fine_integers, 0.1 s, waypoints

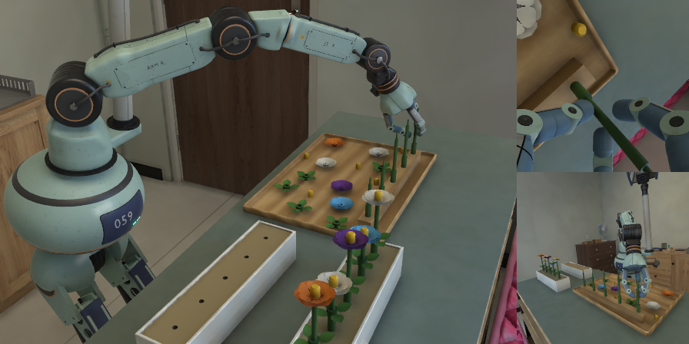R 616 527 106, 41 34 -85, 80 31 51, 20, tips 0 -18 146, 16 9 147, -15 9 146. Base. Camera 911 -841 699, -43 77 -46, 88 48 -3
61558,52745,10570,15646,24094,7942,1976,0,-1788,14619,1570,922,14670,-1514,888,14612,0,0,0

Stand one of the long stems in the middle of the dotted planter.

61552,52749,10588,15578,24080,7879,955,0,-1222,14646,1012,577,14678,-1085,669,14639,-8,14,-2
